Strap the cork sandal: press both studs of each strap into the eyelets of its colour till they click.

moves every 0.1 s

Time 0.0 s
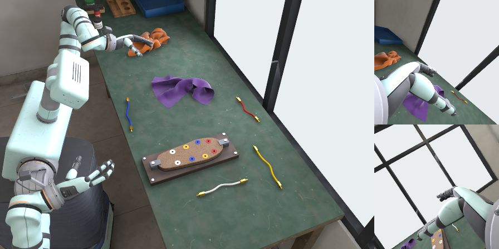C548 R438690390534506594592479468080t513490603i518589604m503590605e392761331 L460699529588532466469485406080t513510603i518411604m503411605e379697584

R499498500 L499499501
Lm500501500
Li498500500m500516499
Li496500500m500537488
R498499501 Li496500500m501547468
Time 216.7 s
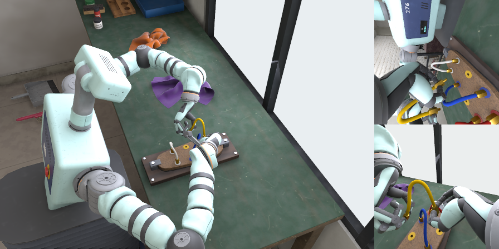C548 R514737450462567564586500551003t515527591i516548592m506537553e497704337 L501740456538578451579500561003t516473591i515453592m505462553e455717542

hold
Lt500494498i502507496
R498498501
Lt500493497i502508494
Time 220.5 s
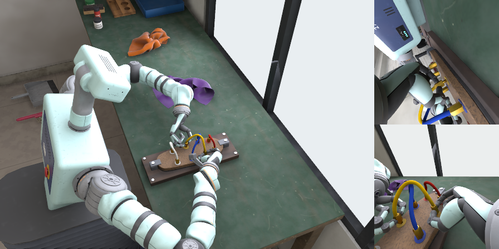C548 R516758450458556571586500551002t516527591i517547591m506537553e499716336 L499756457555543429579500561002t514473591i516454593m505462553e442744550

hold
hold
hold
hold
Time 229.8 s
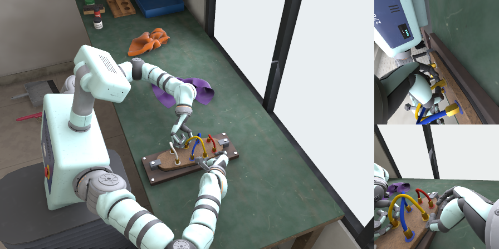C548 R520753442458556571586500551014t514521590i514558592m506536562e494709333 L499757457550556434579500561002t512472590i520451592m505463556e445739549

L497501503t503506500i494493499m500500505
L496496504i496494500m500500503
L493490507t501502500i499498500
L490486510t500503500i500497500
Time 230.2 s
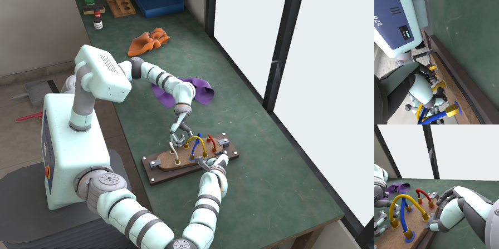C548 R520752442458556571586500551014t514521590i514558592m506536562e494708332 L498756459550556434579500561011t515477590i514444592m505463562e444738550

L489483512t499503500
L489483512
L492487509
L496492505
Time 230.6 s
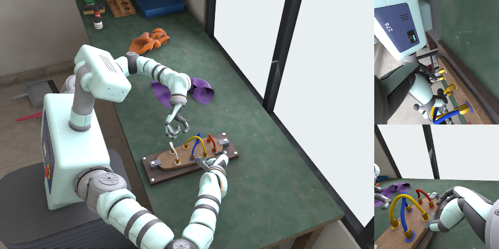C548 R520752442458556571586500551014t514521590i514558592m506536562e494708332 L494750464551556434579500561014t514480590i514442592m505463562e440735554

L498495501
hold
L499499500
hold
hold
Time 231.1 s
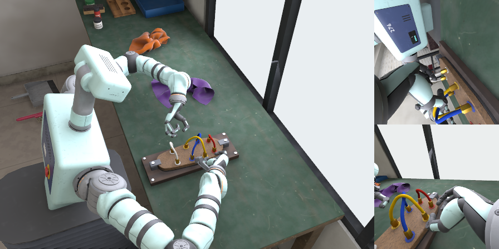C548 R520752442458556571586500551014t514521590i514558592m506536562e494708332 L494749464550556434579500561014t514480590i514442592m505463562e440734554

R499496499t499497500i499503499 L498496502t499503500i499497500
R501492497t499492501i499508500 L496492504t499508501i499491500
R504483492t498491501i499509500 L492483508t499509501i499491500
R506474487 L489474512t499506500
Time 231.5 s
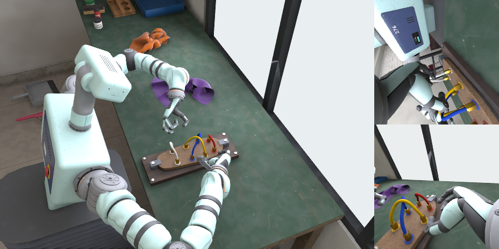C548 R522747440458556571586500551026t513513591i513566592m506536562e492708331 L492744467550556434579500561026t513487591i513434592m505463562e438733556

R508466483t499497500 L487467515
R509463482 L486463516
R509465484 L487465515
R507469487 L489470512
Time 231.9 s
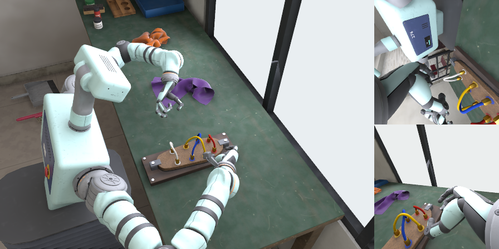C548 R526734433458556571586500551028t512511591i513568592m506536562e486704327 L487731473551556434579500561028t512488590i513432592m505463562e433725560

R504479491 L493479508
R502488495t501500500 L496489505
L497495502
R500498500
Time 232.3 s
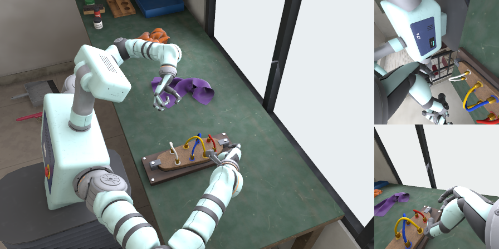C548 R527728430458556571586500551028t513511591i513568592m506536562e484702326 L485725476550556434579500561028t512488590i513432592m505463562e431722561

hold
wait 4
R499498499
L499498500
hold
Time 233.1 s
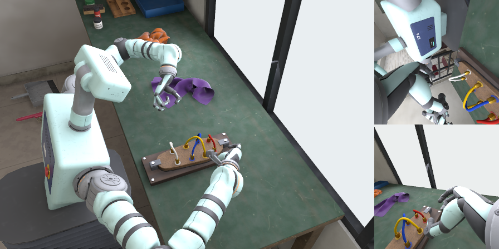C548 R527728430458556571586500551028t513511591i513568592m506536562e484702326 L485725476550556434579500561028t512488590i513432592m505463562e431722561

R498498500
hold
hold
hold
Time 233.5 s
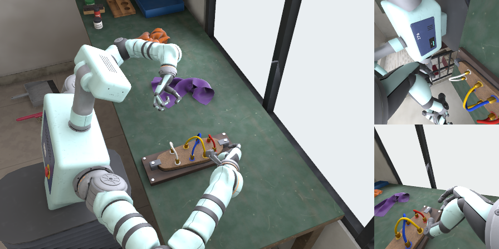C548 R527728430458556571586500551028t513511591i513568592m506536562e484702326 L485725476550556434579500561028t512488590i513432592m505463562e431722561

hold
hold
hold
hold
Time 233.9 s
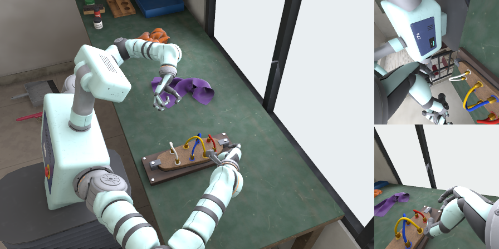C548 R527728430458556571586500551028t513511591i513568592m506536562e484702326 L485725476550556434579500561028t512488590i513432592m505463562e431722561

done
